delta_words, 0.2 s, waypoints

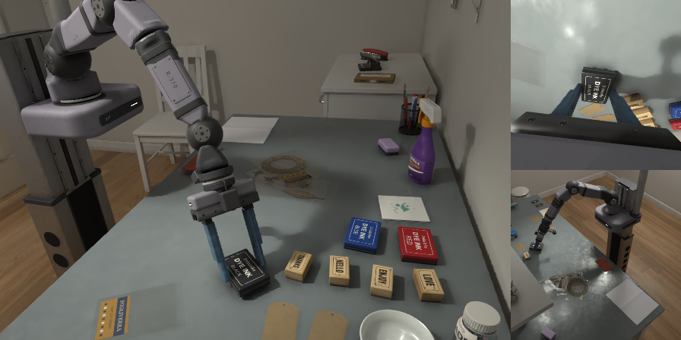R -55 499 545, 21 90 -38, 87 0 49, 67. Camera 530, -3 46 89, 100 6 0

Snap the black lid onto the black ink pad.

R down 6 close 14
